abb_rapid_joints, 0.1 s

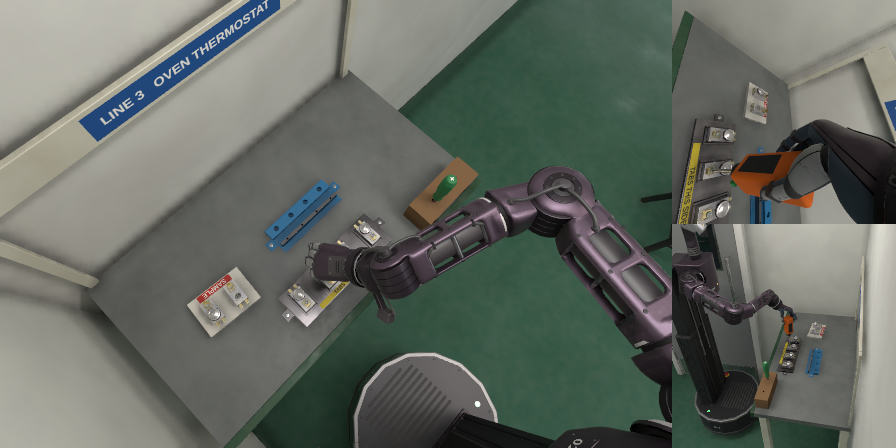R joints 77 28 -94 100 41 -63 33, 545 -24 1039, 20 -30 -93, 72 69 -7, 36, tips 14 12 107, 20 61 105, 2 60 104, -12 60 104, -24 79 90. Torso joints 816. Base. Camera 450 136 1824, 18 -27 -95, -72 -69 6
MoveAbsJ [77.0,28.3,-94.5,99.9,41.4,-63.3,32.6], vmax, fine, tool0;
g_MoveTo 36.1;
Set_thumb [14.0,11.7,107.0];
Set_index [19.6,60.5,105.4];
Set_middle [1.6,60.1,104.2];
Set_ring [-11.9,59.7,103.6];
Set_little [-23.7,78.8,90.1];
Set_torso [815.8];
Set_base [0.0,0.0,0.0];

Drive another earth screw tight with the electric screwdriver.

MoveAbsJ [76.5,28.2,-94.7,99.2,41.6,-62.9,32.4], vmax, fine, tool0;
g_MoveTo 21.2;
Set_thumb [14.7,46.8,99.1];
Set_index [18.9,46.8,102.1];
Set_middle [2.9,47.6,99.5];
Set_ring [-10.9,50.8,101.5];
Set_little [-23.4,78.8,90.0];
Set_base [0.1,0.0,0.0];
